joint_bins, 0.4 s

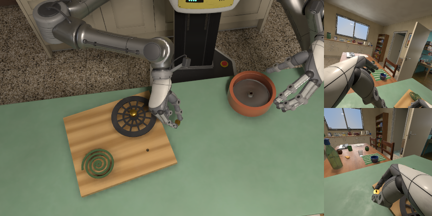R joints 78 64 -66 121 -132 76 -54, 625 -135 121, 33 46 -82, 82 -58 0, 6, tips 16 34 134, 17 64 136, 7 48 70, -11 45 62. L joints 54 29 0 124 56 -91 69, 636 112 344, 12 -78 -61, -97 2 -23, 104, tips 9 10 133, 25 -112 135, 6 -113 135, -11 -113 131. Torso joints 604. Camera 1055 -160 1025, -47 -2 -88, 2 100 -3

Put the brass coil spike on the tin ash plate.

136 101 127 140 126 127 125 0 128 128 128 128 128 128 128 128 128 128 128 128 128 128 128 128 128 128 128 255 128 128 128 128 128 128 128 128 128 128 128 128 128
